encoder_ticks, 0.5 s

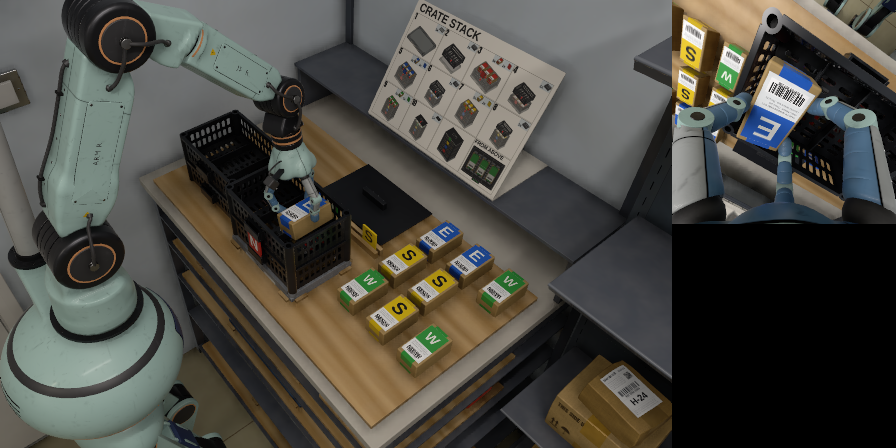R joints 0 13 118 -17 45 -79, 407 -54 196, 0 -21 -98, -1 98 -21, 65, tips 0 -47 147, 31 19 146, -32 20 146. Torso joints 312. Base. Camera -105 -831 1091, 43 55 -71, 79 -62 0
2052,2195,3392,1856,2563,1152,65,0,-47,147,31,19,146,-32,20,146,312,0,0,2048

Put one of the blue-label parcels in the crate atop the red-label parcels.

2054,2211,3402,1849,2534,1159,49,0,-28,144,30,8,144,-28,7,143,312,0,0,2048
